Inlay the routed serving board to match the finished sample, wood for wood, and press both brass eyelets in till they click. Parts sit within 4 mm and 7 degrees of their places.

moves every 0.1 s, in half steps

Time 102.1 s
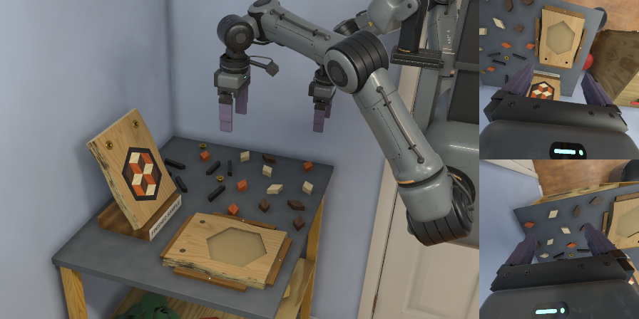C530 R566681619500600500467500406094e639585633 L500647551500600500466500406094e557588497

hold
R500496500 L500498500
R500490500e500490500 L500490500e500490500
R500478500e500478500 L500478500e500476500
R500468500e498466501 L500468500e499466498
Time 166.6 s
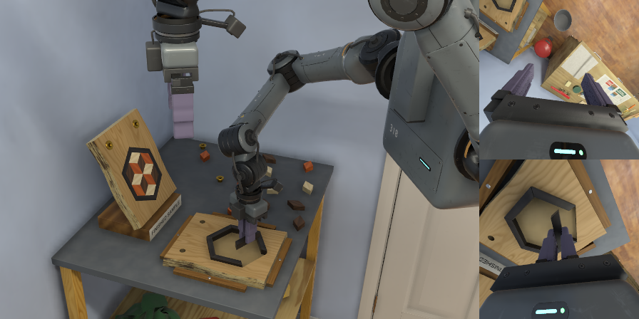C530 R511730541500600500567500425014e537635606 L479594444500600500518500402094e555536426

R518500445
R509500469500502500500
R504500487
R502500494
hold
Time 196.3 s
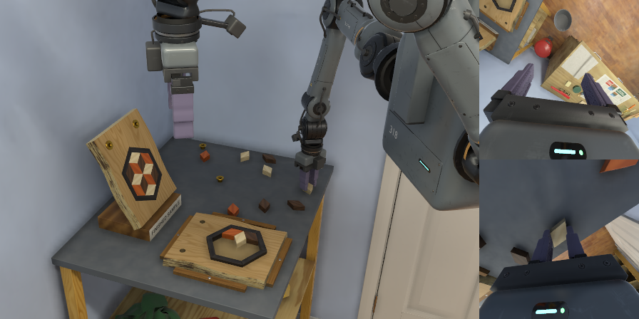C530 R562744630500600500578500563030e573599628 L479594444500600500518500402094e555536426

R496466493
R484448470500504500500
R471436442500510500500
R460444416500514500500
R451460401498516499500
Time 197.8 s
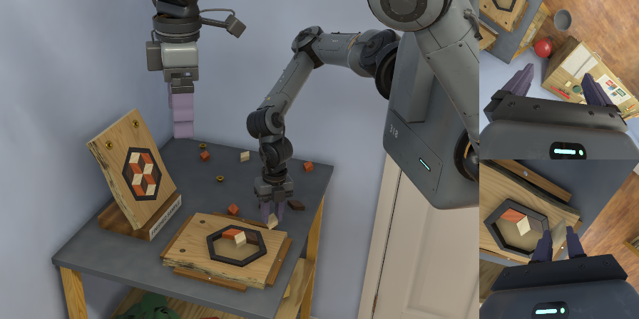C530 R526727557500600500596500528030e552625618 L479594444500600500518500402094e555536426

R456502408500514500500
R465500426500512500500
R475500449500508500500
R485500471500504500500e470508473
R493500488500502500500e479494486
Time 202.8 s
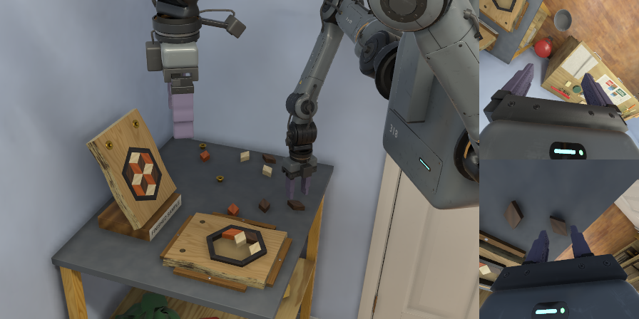C530 R550735604500600500589500546044e573597628 L479594444500600500518500402094e555536426

R501512498
R501524498
R500532500
R499532502
R500526500
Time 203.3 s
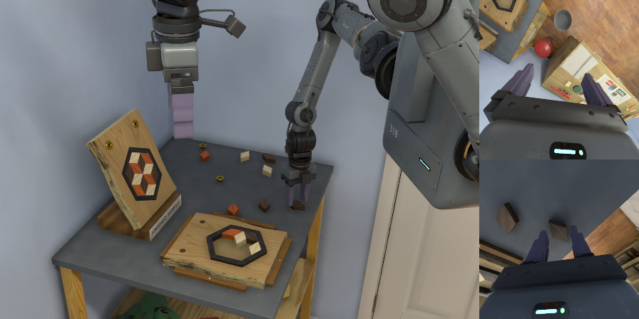C530 R550742604500600500589500546044e571603627 L479594444500600500518500402094e555536426

R500518500500500500475
R500508500
hold
R500500500
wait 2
R500498500
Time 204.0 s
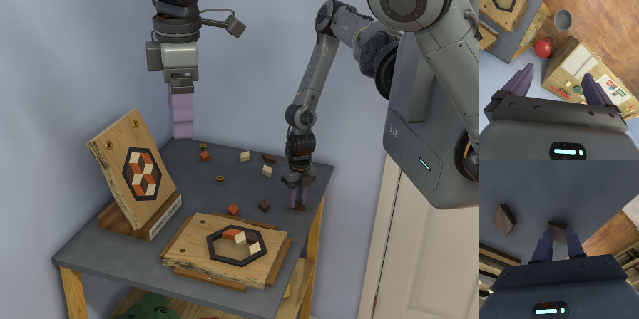C530 R550744604500600500589500546030e570605627 L479594444500600500518500402094e555536426

R499484498
R493466494
R476448474500504500500
R456436452498508499500
R436444432500510500500
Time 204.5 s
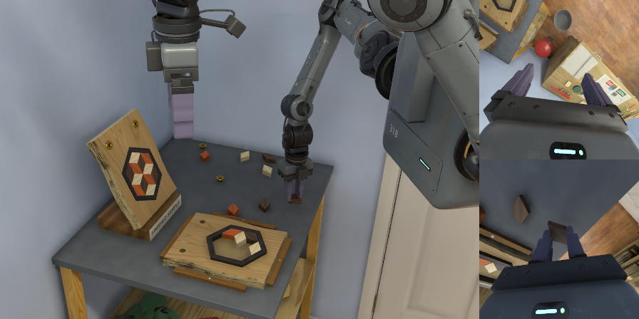C530 R544733598499600500590501543030e572599627 L479594444500600500518500402094e555536426

R425458420501512498500
R418478410501514498500
R416492409500514500500
R416498409500514500500
R416500409500514500500e420574460
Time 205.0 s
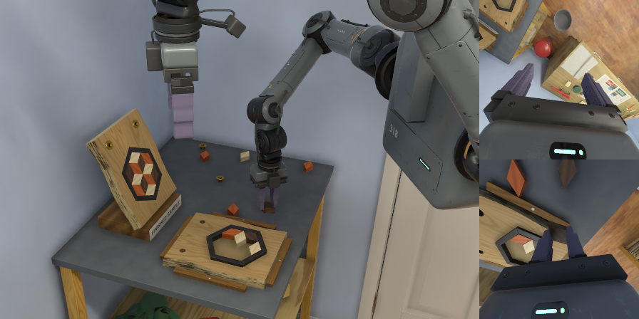C530 R523727575500600500595500532030e560615624 L479594444500600500518500402094e555536426

R414500409500514500500e416570451
R415500411500514500500e418564443
R432502424500512500500
R443500438502510501500
R462500458
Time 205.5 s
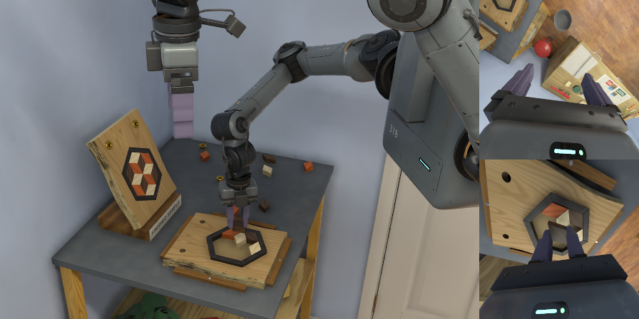C530 R502727553500600500598500520030e540631609 L479594444500600500518500402094e555536426

R478500475500504500500
R490500491
R497500497
hold
hold
R500500500
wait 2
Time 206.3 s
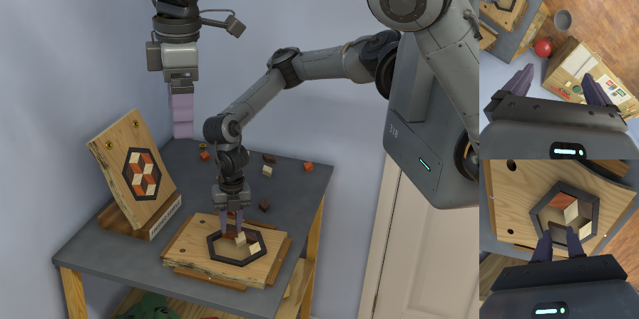C530 R499727549500600500598500518030e537632606 L479594444500600500518500402094e555536426

R498508506
R494516513
R494524519
R493528519
R496530513
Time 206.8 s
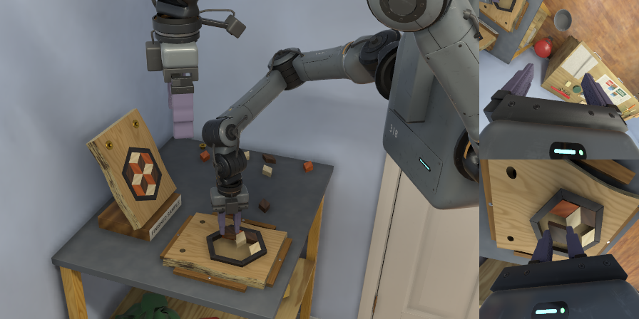C530 R498732553500600500598500518030e538633607 L479594444500600500518500402094e555536426

R498526508
R499518504
R499510502
R501510502
R501512502
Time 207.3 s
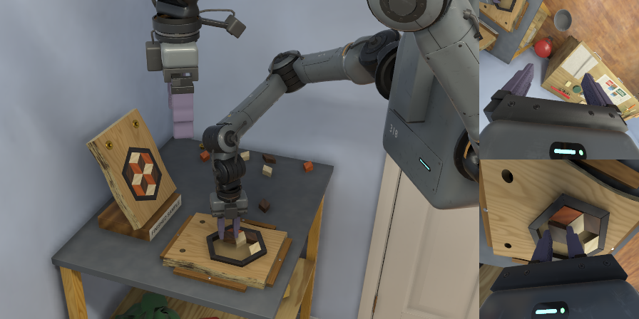C530 R498737554500600500598500518030e538635606 L479594444500600500518500402094e555536426

R501512502
R503510505500500500510
R503506505500500500504
hold
hold
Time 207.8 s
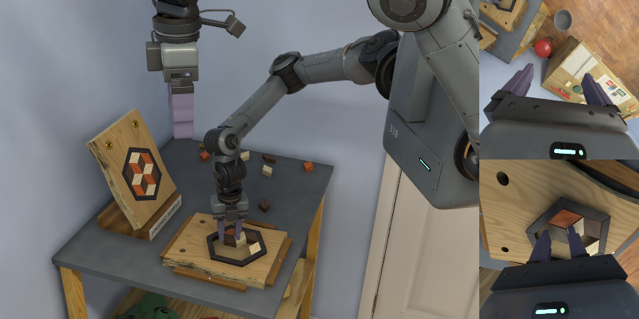C530 R498739555500600500598500518040e538636606 L479594444500600500518500402094e555536426

hold
hold
hold
hold
R501486504
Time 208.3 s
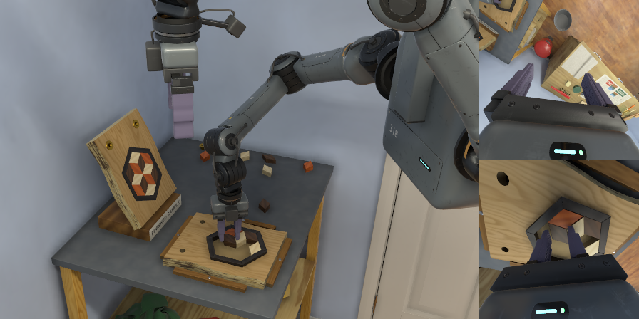C530 R498739555500600500598500518034e539636606 L479594444500600500518500402094e555536426

R503470518500496500500
R513456549500486500500
R524454582500476500534
R532468607500470500500
R535484616500466500500
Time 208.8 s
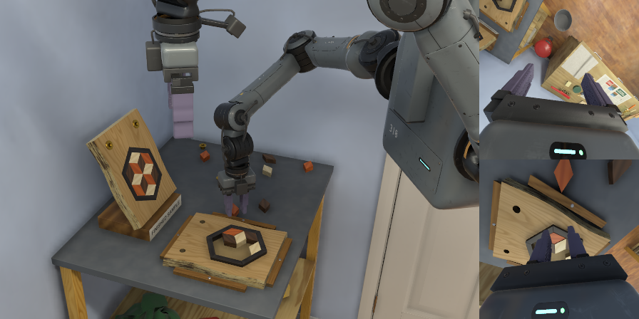C530 R504729575500600500593500537036e548624617 L479594444500600500518500402094e555536426

R536494621500464500500
R534498622498464499500
R534500622498466499500
R536500623500466500500
R536500623502464501500
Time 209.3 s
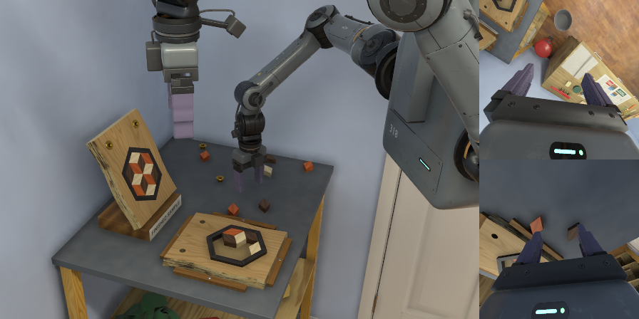C530 R513728609500600500575500566068e563609625 L479594444500600500518500402094e555536426

R534500622500464500500
R534500620500466500500
R536500621500466500500
R536500623500464500500
R534500622500464500500
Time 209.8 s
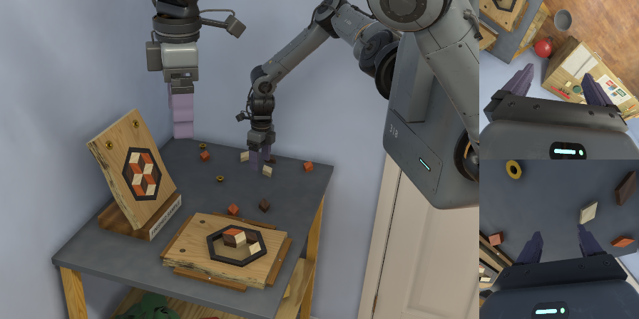C530 R523728642500600500549500587068e569602627 L479594444500600500518500402094e555536426

R534500622502464501500
R535500618502466501500
R530500604500470500500
R523502586500476500500
R517506557500484500500
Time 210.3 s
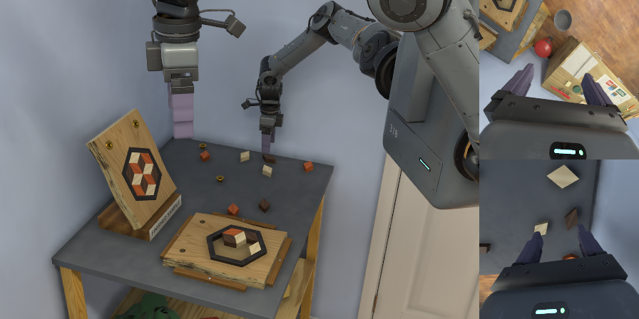C530 R531729670500600500524500597068e567607627 L479594444500600500518500402094e555536426

R511506534502490501500
R504504516
R501502504
hold
R501502498500500500500
hold
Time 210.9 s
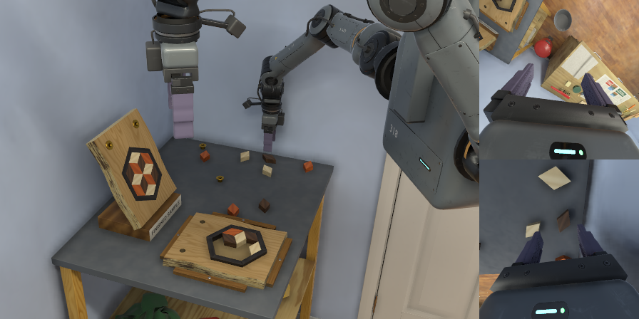C530 R532730673500600500521500598068e567609626 L479594444500600500518500402094e555536426

R500500500
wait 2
R498510499
R498524499
R501540498500498500500
R502548501
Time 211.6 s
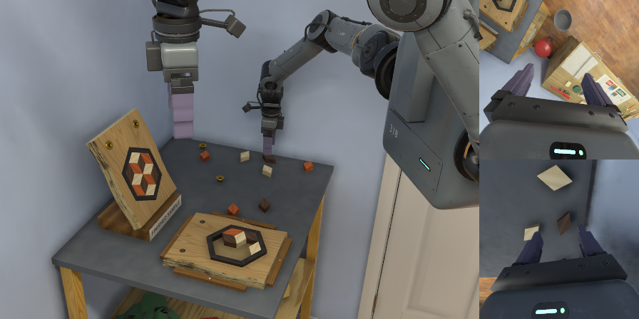C530 R531734673500600500520500598068e565614625 L479594444500600500518500402094e555536426

R500546500
R499538502
R499526502
R500516500500500500460
R500506500500500500460
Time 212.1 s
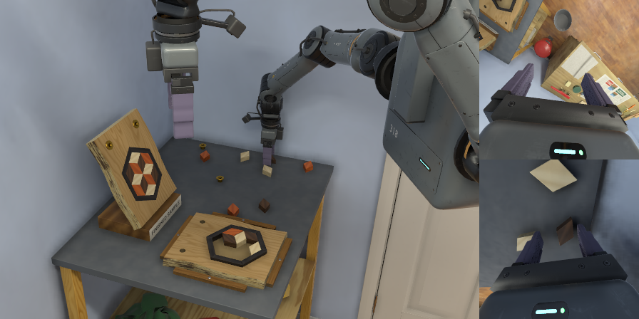C530 R531744673500600500520500598068e562623623 L479594444500600500518500402094e555536426

R500500500500500500460
hold
hold
R500500500500500500460
hold
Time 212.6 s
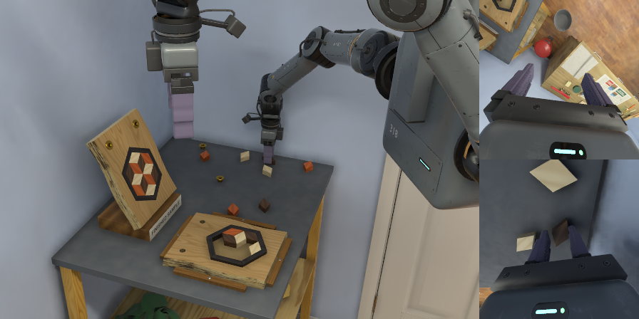C530 R531744673500600500520500598031e562623623 L479594444500600500518500402094e555536426

hold
hold
hold
R500498500
R500486500
R498468493
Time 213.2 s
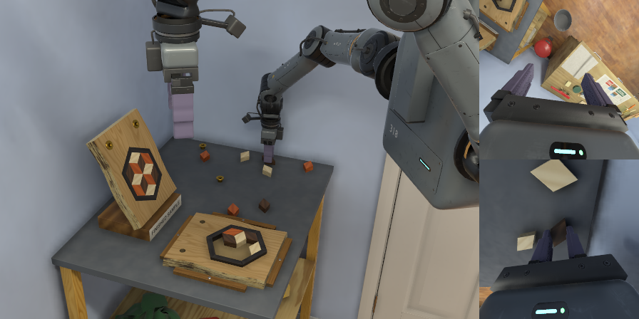C530 R531742673500600500520500598030e563622623 L479594443500600500518500402094e555536426

R492448469
R484436439500502500500
R477442412
R474458395498504499500e529444508 Le500500500
R472476386
